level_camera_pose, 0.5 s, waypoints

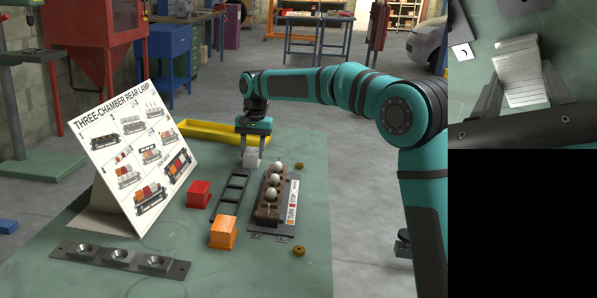R 104 508 1169, 0 100 -1, -98 0 22, 45. Camera 546, 1 39 92, 100 -3 0
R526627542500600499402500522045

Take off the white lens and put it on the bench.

R526628543500600500402500522066
